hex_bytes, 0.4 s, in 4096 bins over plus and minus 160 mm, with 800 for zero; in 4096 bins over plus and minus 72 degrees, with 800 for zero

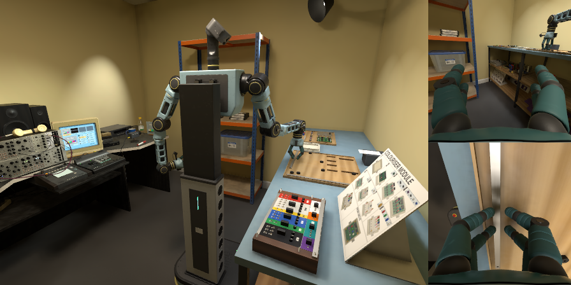R 547 521 1392, -1 100 0, 89 0 -45, 15, tips 19 -15 131, 19 16 131, -19 16 132, -19 -14 131. L -170 554 1461, 85 -10 51, 51 -4 -86, 112, tips 19 66 131, 19 -66 131, -19 -66 131, -19 66 131. Base. Camera 1401, -1 28 96, 100 2 0

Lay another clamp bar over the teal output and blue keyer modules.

8007DE838800800809DB78007F18048008008008008008008007EC803800800800800800800000800800800800800800800800800800800800800800800
